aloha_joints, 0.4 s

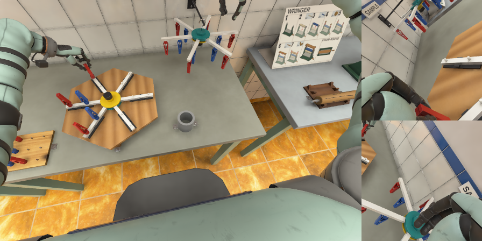R joints 78 68 -47 84 117 -86 24, 579 -267 352, 0 0 -100, 82 57 0, 26, tips 13 20 105, 18 59 105, 3 59 105. L joints 65 36 -17 36 105 -90 -36, 655 276 157, 4 -7 -100, -53 85 -8, 0, tips 14 -32 104, 14 -50 106, 5 -38 53. Torso joints 278. Base. Camera 103 -16 588, 47 -10 -88, -19 -98 1
[1.141, 0.625, -0.298, 0.634, 1.825, -1.576, -0.635, 0.00, 0.014, -0.032, 0.104, 0.014, -0.050, 0.106, 0.005, -0.038, 0.053, 1.360, 1.195, -0.815, 1.472, 2.038, -1.499, 0.413, 0.32, 0.013, 0.020, 0.105, 0.018, 0.059, 0.105, 0.003, 0.059, 0.105, 0.278, 0.000, 0.000, 0.000]

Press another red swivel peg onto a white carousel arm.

[1.123, 0.639, -0.297, 0.692, 1.829, -1.589, -0.593, 0.00, 0.015, -0.046, 0.099, 0.016, -0.035, 0.100, 0.005, -0.038, 0.053, 1.362, 1.199, -0.814, 1.479, 2.040, -1.501, 0.417, 0.32, 0.013, 0.020, 0.105, 0.018, 0.059, 0.105, 0.003, 0.059, 0.105, 0.278, 0.000, 0.000, 0.000]
